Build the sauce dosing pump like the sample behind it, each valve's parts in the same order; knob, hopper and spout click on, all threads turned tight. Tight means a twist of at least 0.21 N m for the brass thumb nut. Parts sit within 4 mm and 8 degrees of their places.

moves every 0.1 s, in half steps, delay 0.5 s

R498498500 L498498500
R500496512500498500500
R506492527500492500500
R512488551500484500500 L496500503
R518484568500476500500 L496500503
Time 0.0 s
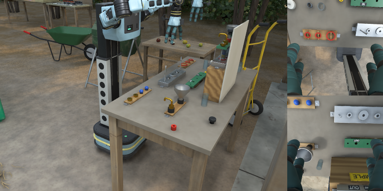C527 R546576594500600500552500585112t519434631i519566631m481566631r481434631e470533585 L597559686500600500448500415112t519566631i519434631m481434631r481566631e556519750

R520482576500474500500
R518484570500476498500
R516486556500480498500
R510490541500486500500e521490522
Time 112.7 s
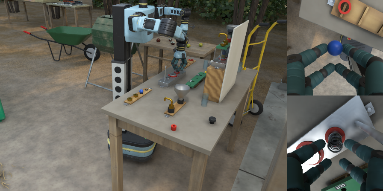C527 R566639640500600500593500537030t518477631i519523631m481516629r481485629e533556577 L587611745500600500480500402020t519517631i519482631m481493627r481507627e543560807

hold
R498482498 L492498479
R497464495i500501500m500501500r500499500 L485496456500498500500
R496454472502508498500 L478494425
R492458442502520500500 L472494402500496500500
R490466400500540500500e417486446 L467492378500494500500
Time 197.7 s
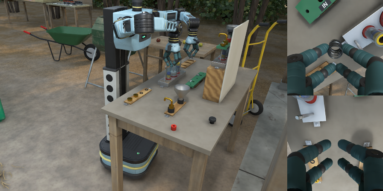C527 R544611580500600499577500437011t518486630i519513630m481513630r481487630e499543524 L585615655502600501403502474018t519517630i519483631m481494627r481508627e573558732

R488526343498568498500 L399504408498548502500
R488526343498568498500 L417544425498540502500
R488526343498566500500 L445570450498530502500e502524420
R488524345498564500500 L468576474498522502500
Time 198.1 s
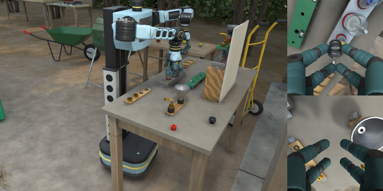C527 R543616552499600500547501412016t518484631i519516631m481516631r481484631e479549516 L567605637501600501401501512018t519517630i519483631m481494627r481508627e582552714

R488524345498558500500e502504500 L486564491498514502500
R489526347496554499500 L494548499498510500500
R490528355496548499500 L496530503
R489532367496540499500 L498518502
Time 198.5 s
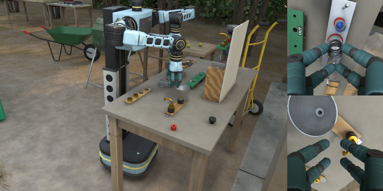C527 R541620525500600501507501400016t518484631i519516631m481517631r481484631e467554515 L551606621501600501408501539018t519517630i519483631m481494627r481508627e586550690

R492534391496530501500
R493536416496522501500
R495536448496514501500
R496534472496510499500
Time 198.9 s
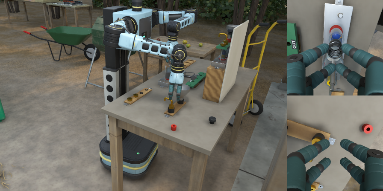C527 R540625497500600502472502404016t518484631i519516631m481517631r481484631e466555514 L548617619501600501412500547018t519517630i519483631m481494627r481508627e586554684

R496526491
R496516499
hold
R498502502500500500500 L498500502
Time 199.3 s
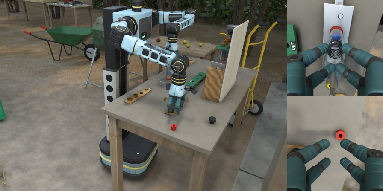C527 R539631479500600501455501410016t518484631i519516631m481517631r481484631e472557514 L548619618501600500412501547018t519517630i519483631m481494627r481508627e586555684

hold
hold
hold
hold
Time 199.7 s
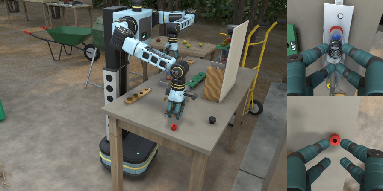C527 R538635476501600500453500412016t518484631i519516631m481517631r481484631e474559514 L548619619501600500412501547018t519517630i519483631m481494627r481508627e586555684

hold
R499496504 L499500504
R499496506 L499500506
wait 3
R498518502 L498508502
R500540502 L496516501
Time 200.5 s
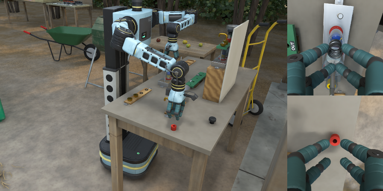C527 R538635476501600500453500412016t518484631i519516631m481517631r481484631e475559514 L548619619501600500412501547018t519517630i519483631m481494627r481508627e586555684

R500560502e529516500 L496520501
R500566502t500505500i500496500m500496500r500505500 L496520501
R498560502 L498520502
R498546502t500505500i500496500m500496500 L499520504
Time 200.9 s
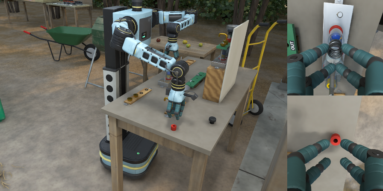C527 R538635477501600500453500412016t518484631i519516631m481517631r481484631e474559514 L548619619501600500412501547018t519517630i519483631m481494627r481508627e586555684

R498528502t500505500i500496500m500496500r500505500 L499516504
R499514504t500505500i500496500m500496500r500505500 L499512504
Rt500506500i500496500m500496500r500505500
R498500502t500505500i500496500m500496500r500505500
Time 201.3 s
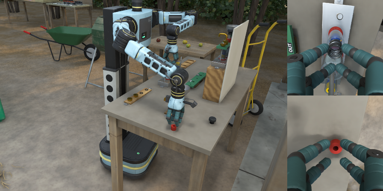C527 R539646476500600500453500412013t518486631i519515631m481515631r481486631e478561515 L548623619501600500412501547018t519517630i519483631m481494627r481508627e586557684

Ri500496500m500496500
Ri500495500m500496500
Rt500502499i500498499m500499499r500502499
Rt500505497i500493497m500494497r500507497 Lt500495498i500511496
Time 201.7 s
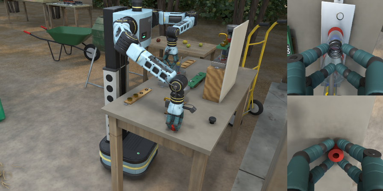C527 R539651477500600500453500412002t518492631i519510631m481511631r481491631e480564515 L548626619501600500412501547018t519517630i519483631m481494627r481508627e586558683

Rt500508496i500489495m500489495r500512495 Lt500498500i500504499m500501500r500499500
Rt500510495i500486493m500487494r500514493 Lt500501500i500499500m500499500r500501500
Lt500503500i500497500m500497500r500503500
Rt500509496 Lt500505499i500495499m500495500r500505500
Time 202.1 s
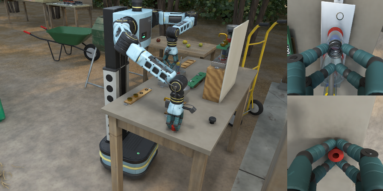C527 R539651476501600500453500412000t518495632i519508632m481508631r481494632e480564515 L548626619501600500412501547018t519517630i519483631m481494627r481508627e586558683

Rr500510495 Lt500506500i500495500m500488502r500510502
Lt500503501i500497500m500488503r500510503
Lm500489503r500509503
Lm500493502r500506502
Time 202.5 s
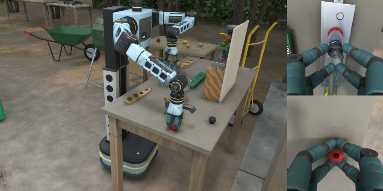C527 R539651476501600500453500412000t519498630i519505630m481505630r481498630e480564515 L548626619501600500412501547021t519519631i519482631m481494628r481509628e586558683

hold
R499494504
R499482504 Lm500498500
R499462504500498500500 Lr500501500
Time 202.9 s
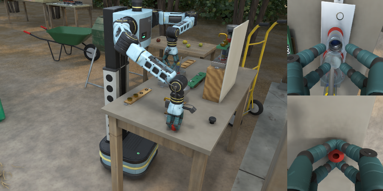C527 R539651476501600500453500412000t519498630i519505630m481505630r481498630e480564515 L548626619501600500412501547030t519524631i519477631m481483630r481518630e586558683

R498434509500492500500 L498498502m500499500
R498412519500482500500 L498496502
R496398548500468500500 L498482502500500502500
R494394581500456500500e443464500 L502470502t500505500i500494500m500494500r500506500
